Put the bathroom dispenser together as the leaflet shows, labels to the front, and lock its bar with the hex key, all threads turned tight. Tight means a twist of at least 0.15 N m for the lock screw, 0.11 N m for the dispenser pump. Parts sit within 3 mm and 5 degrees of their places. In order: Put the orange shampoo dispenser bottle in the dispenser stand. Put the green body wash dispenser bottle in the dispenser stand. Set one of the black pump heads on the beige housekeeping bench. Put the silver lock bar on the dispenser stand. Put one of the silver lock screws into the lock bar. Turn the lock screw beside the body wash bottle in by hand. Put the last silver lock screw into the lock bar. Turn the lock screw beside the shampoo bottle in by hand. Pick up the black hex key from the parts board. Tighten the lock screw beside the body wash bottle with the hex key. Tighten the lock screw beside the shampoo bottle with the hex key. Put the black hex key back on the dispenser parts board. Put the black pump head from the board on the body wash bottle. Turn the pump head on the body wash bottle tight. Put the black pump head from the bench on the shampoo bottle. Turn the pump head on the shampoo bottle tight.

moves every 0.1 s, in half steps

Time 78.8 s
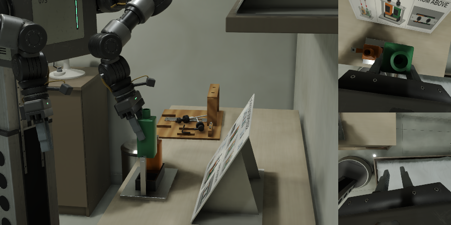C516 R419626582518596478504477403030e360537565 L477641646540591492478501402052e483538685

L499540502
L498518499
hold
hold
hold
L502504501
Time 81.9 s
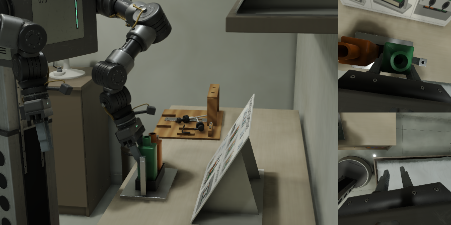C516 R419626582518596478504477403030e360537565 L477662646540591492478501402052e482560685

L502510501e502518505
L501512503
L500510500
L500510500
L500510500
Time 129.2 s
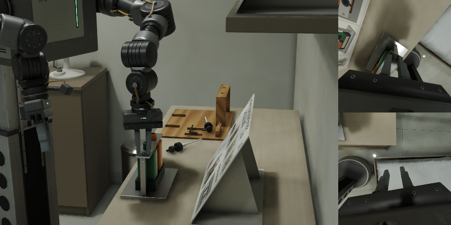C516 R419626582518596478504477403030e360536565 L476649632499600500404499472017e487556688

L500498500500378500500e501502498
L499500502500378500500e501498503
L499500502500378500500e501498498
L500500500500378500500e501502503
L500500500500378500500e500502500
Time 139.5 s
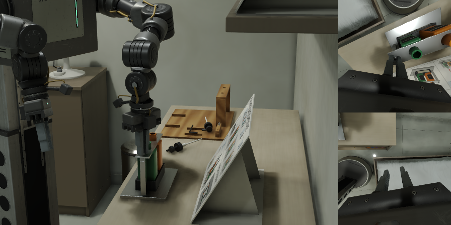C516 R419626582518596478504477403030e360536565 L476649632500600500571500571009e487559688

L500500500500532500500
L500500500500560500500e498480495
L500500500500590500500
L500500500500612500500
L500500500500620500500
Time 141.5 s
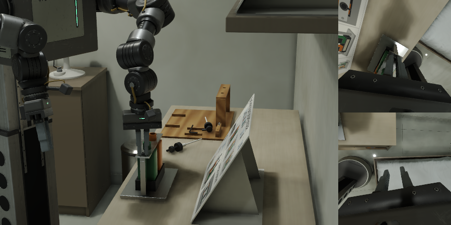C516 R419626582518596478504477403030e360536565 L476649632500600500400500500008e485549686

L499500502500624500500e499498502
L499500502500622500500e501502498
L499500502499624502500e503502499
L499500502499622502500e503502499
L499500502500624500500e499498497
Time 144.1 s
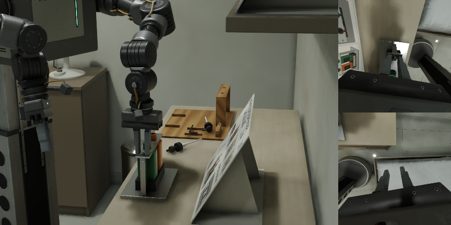C516 R419626582518596478504477403030e360536565 L476649632499600500401499516017e487556688

L500500500500384500500e501504498
L498498499500382500500e500502500
L500500500500382500500e500502500
L500500500500382500500e499500497
L500500500500384500500e499500497
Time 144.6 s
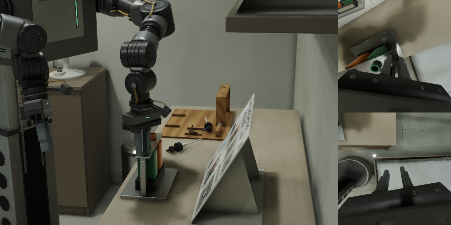C516 R419626582518596478504477403030e360536565 L476649632500600500435500424017e487557688

L500498500500384500500e500496500
L499500502500382500500e501498498
L499500502500382500500e501502498
L500500500502384501500e496502499
L500500500502382501500e496502499
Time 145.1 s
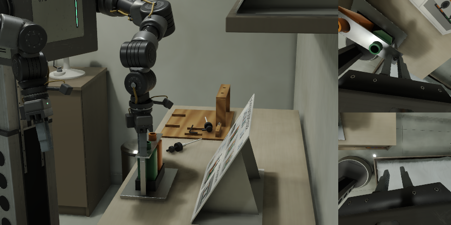C516 R419626582518596478504477403030e360536565 L476649632500600500532500405017e487557688

L500498500500382500500e500500500
L500500500500384500500e501500503
L500500500500384500500e499496497
L499500502500384500500
L500498500500384500500e501502498
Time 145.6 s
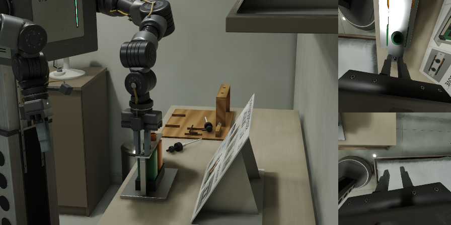C516 R419626582518596478504477403030e360536565 L476649632500600500598500479017e487557688

L499500502500384500500e501498503
L500500500500402500500e499496497
L499500502500424500500
L500500500500456500500
hold
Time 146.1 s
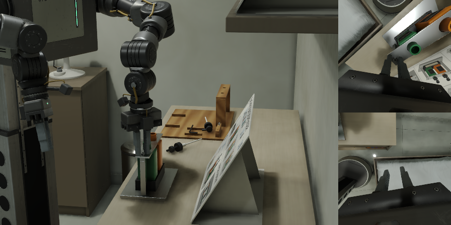C516 R419626582518596478504477403030e360536565 L476649632500600500586500552017e487558688

hold
hold
L499500502500500500483
hold
hold
hold
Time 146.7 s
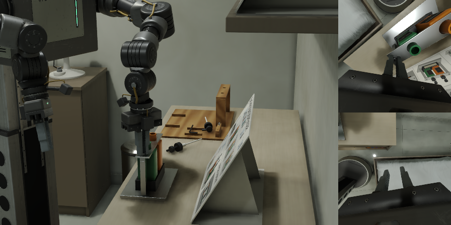C516 R419626582518596478504477403030e360536565 L476649633500600500585500553009e487558688

hold
hold
L500500500499508502500
L500500500499530502500
L500500500500558500500
L498500499500588500500
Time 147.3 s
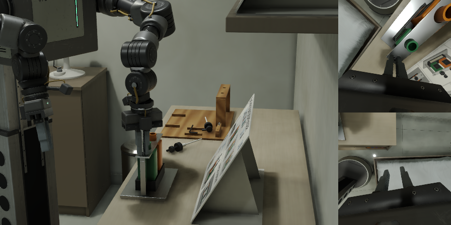C516 R419626582518596478504477403030e360536565 L476649633500600500596500527008e487557688

L498500499500606500500e494468494
L498500499500614500500
L498500499500618500500
L498500499500618500500
L498500499498618499500e498484495
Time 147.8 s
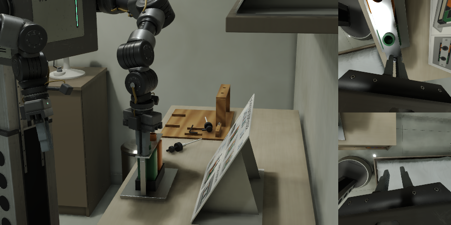C516 R419626582518596478504477403030e361536565 L476649633500600500574501433008e485550686

L498500499498618499500e501496498
L496500501500618500500e499504502
L496500501500618500500e500506500
L496500501500618500500e500504500
L496500501499616502500
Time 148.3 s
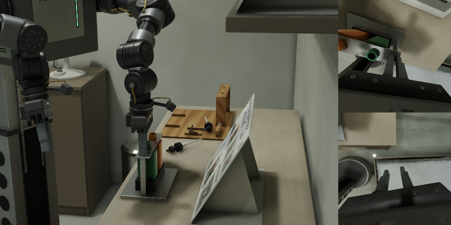C516 R419626582518596478504477403030e361536565 L476649632500600500480500402008e485549686

L496500501499616502500e501500503
L497500501500618500500e501504503
L497500501500620500500e502508501
L497500501500620500500e499500502
L497500501499618502500e501498498
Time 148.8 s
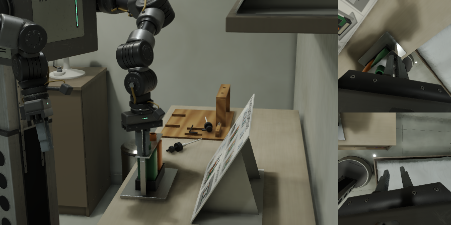C516 R419626582518596478504477403030e360536565 L476649632500600500405500468008e485549686

L497500501500618500500e500502500
L497500501500616500500e499500502
L497500501500618500500e500502500
L497500501500618500500e501502498
L499500502500618500500e502502501
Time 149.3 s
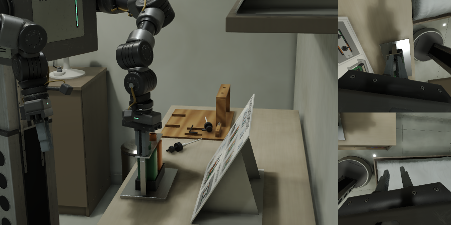C516 R419626582518596478504477403030e360536565 L476649632500600500423500564008e485549686

L499500502499618502500e504502501
L499500502502618501500e498502499
L499500502500610500500
L499500502500590500500
L499500502500560500500
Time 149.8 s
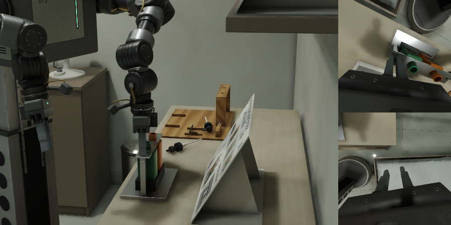C516 R419626582518596478504477403030e360536565 L476649632500600500503500600008e485548685

L499500502500530500500
hold
hold
L499500502502498501518
hold
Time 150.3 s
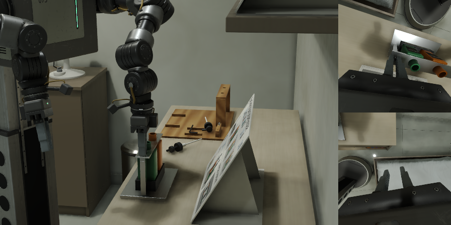C516 R419626582518596478504477403030e360536565 L476649632500600500511500599008e484546685

L499500502500500500500
hold
hold
hold
hold
L500490500
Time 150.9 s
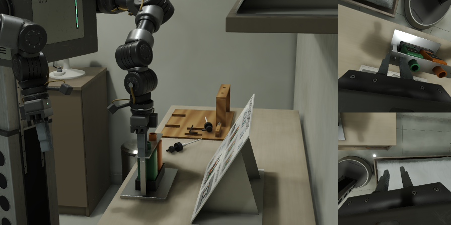C516 R419626582518596478504477403030e360536565 L476649633500600500512500599026e484547685

L500474500
L507452505500494500500
L518434510500488500500
L539424522498474499500
L560428536496460499500
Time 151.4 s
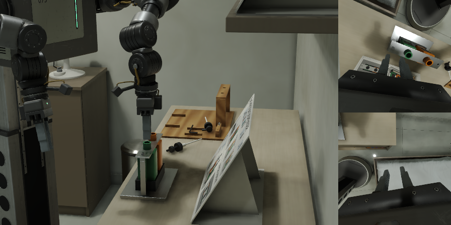C516 R418626581519596478504477403030e360536565 L481634635500600499499501600026e489537689

L580442551494446498500
L595456563492434499500
L603468570488424498500
L605478577486422497500
L600484584482420496500
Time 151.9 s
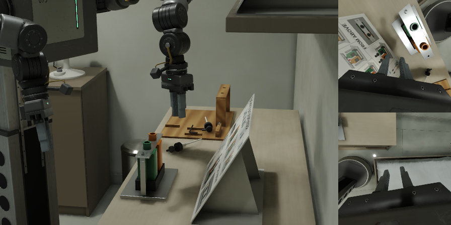C516 R419626582518596478504477403030e360537565 L506625652506599490441511580026e509531711

L598488589480420495500
L592492594479420495500
L590496599479418495500
L584500606480418497500
L579504608480418497500
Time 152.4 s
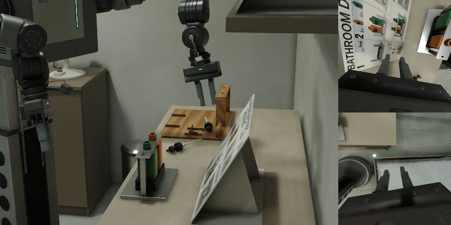C516 R419626582518596478504477403030e360537565 L529624677520596481405523519026e523534742

L571508612481418500500e519514615
L565514616482418502500e511512608
L556520619485418507500
L548526623486418510500
L539532624489418513500
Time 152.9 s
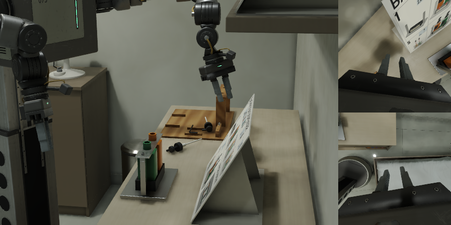C516 R419626582518596478504477403030e360537565 L544629707528595485417516447026e526538770

L533534624490418516500
L526540626492418518500
L519544627493416521500
L509548626495418521500e481524572
L503552624497418522500e478518569
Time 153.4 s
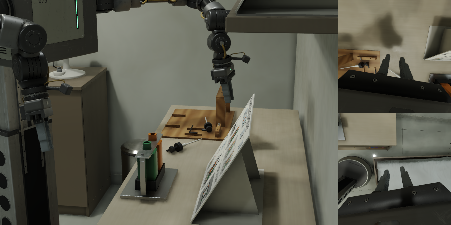C516 R419626582518596478504477403030e360537565 L549640739517598496473501404026e523546792

L496556621497420522500
L489560617495420520500
L483566615497420516500
L480568612497422514500
L480564601499428510500
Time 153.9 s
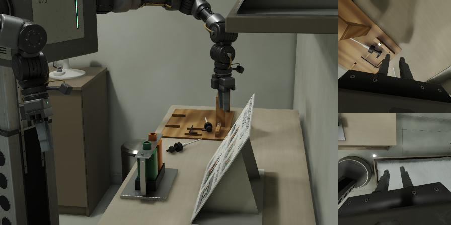C516 R419626582518596478504477403030e360537565 L546656768503600500542499409026e516553809

L480558586499438508500
L485544562499454504500
L490530541499470502500
L494514517500486500500
hold
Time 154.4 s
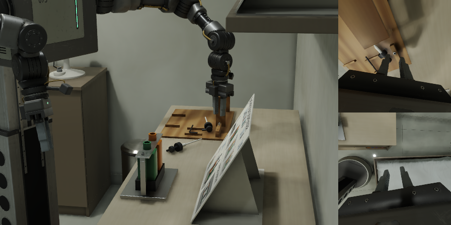C516 R419626582518596478504477403030e360537565 L543665780500600500567500426026e511557816

L500500500
L500498500500500500500
hold
L500502500
L500508500
L500518500
L501528498
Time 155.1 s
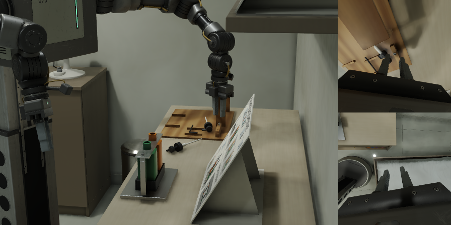C516 R419626582518596478504477403030e360537565 L543666780500600500568500426026e511558815

L500534500
L500534500
L499528502
L498518499
L500510500
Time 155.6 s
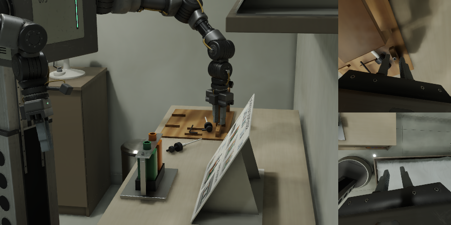C516 R419626582518596478504477403030e360537565 L543674780500600500568500426026e512561812

hold
L500500500
hold
hold
L500500500500500500474
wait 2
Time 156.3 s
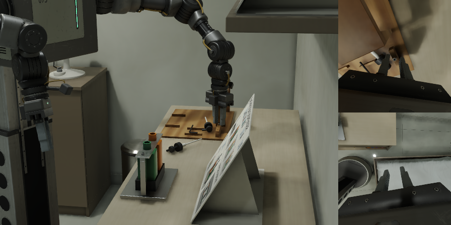C516 R419626582518596478504477403030e360537565 L543674780500600500568500426022e513562812

hold
hold
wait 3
L500496500
L500490500
L500482500e501484503
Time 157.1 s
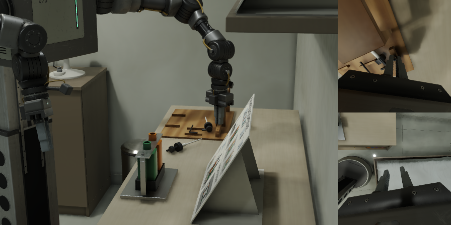C516 R419626582518596478504477403030e360537565 L543673780500600500567500426008e512561812

L498474499
L500466494500498500500
L500462483500494500500
L501456462499488497500
L498452438498484493500
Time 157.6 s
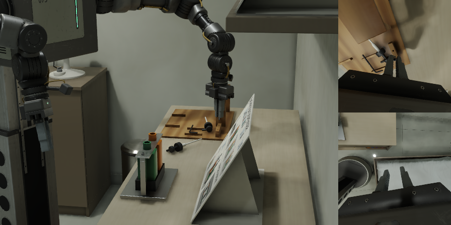C516 R419626582518596478504477403030e360536565 L543665776501600499571499429008e512557814

L496448414500478489500
L494448396496472486500
L490450384493466483500
L485452378488464479500
L477454373485464478500e530492438
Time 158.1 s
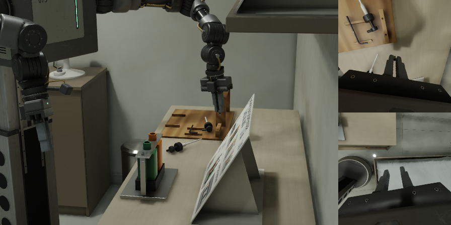C516 R419626582518596478504477403030e360536565 L541652750515599497585485450008e517555805

L470458375481464481500
L460462378479464486500
L450464377479464493500
L440470381480464502500e528494395
L432474385482464509500e523490385
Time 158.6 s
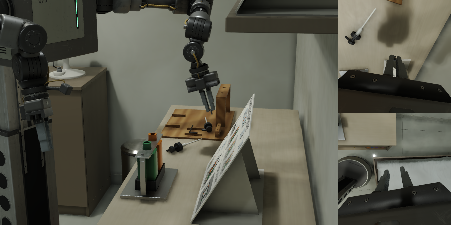C516 R419626582518596478504477403030e360536565 L530642719527595487594471482008e525554783

L422478390488462517500e516474368
L414482396494460523500e512454358
L407486404501460528500e499458358
Re502500501 L398492409507460530500e486462359
Re500498500 L395500419509460529500e476480369
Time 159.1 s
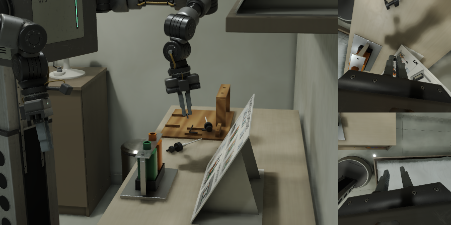C516 R419626582518596478504477403030e360536565 L507638693512599491598489516008e525546748

L397510430511462523500e472500380
L406516442509466518500e470520403
L422520456507472511500e472528422
L446520473504480508500e479520450
L467514484502488505500e486512468
